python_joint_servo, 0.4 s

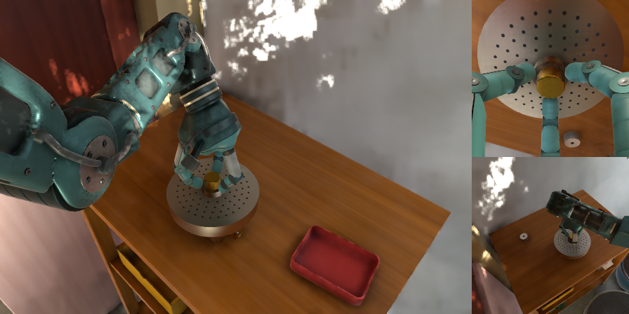R joints -24 24 71 -38 -111 -71, 474 103 115, 0 0 -100, 8 100 0, 36, tips 0 -26 152, 23 13 152, -22 13 152. Torso joints 841. Camera 152 -213 583, 57 46 -68, 64 -77 0
arm.servo_j([-0.410, 0.420, 1.238, -0.656, -1.943, -1.241])
arm.gripper.move(0.036)
arm.move_thumb(0.000, -0.026, 0.152)
arm.move_index(0.023, 0.013, 0.152)
arm.move_middle(-0.022, 0.013, 0.152)
torso.move(0.841)

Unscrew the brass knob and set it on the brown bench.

arm.servo_j([-0.406, 0.429, 1.220, -0.646, -1.956, -1.211])
arm.move_thumb(0.000, -0.027, 0.152)
arm.move_index(0.022, 0.013, 0.152)
arm.move_middle(-0.022, 0.012, 0.152)
